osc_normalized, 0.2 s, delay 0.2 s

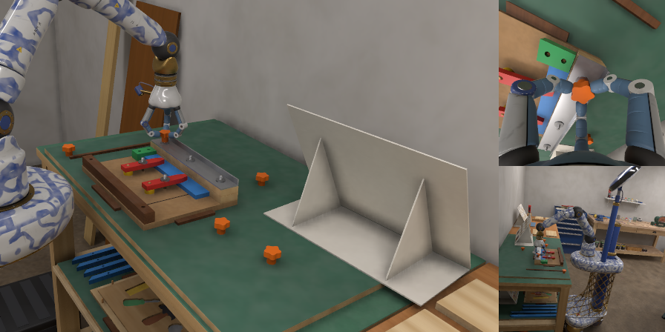R 537 131 91, 0 0 -100, 99 -10 1, 28, tips 0 -23 131, 20 10 131, -19 10 132. Base. Camera -132 -1052 593, 59 71 -39, 79 -61 8

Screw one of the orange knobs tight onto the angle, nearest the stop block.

[-0.001, 0.001, -0.006, 0.003, 0.007, -0.678, 0.81, 0.000, 0.000, 0.000, 0.000, 0.000, 0.000, 0.000, 0.000, 0.000, 0.000, 0.000, 0.000]
